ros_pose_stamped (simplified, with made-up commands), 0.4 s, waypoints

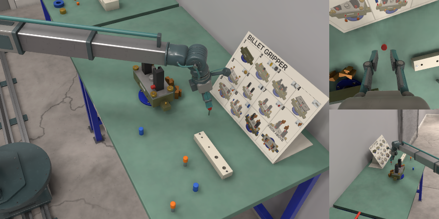R 852 -568 85, 25 -6 -97, -25 -97 0, 29. Base. Camera 273 -1321 1027, 32 61 -73, 89 -46 0
pose: {position: {x: 0.8516, y: -0.5676, z: 0.0855}, orientation: {x: 0.983, y: -0.127, z: 0.129, w: 0.015}}
gripper: {position: 0.0289}
base: {forward: 0.0000, left: 0.0000, turn_left: 0.000}

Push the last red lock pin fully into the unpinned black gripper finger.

pose: {position: {x: 0.8568, y: -0.5690, z: 0.0544}, orientation: {x: 0.983, y: -0.128, z: 0.129, w: 0.015}}
base: {forward: 0.0000, left: 0.0001, turn_left: 0.000}
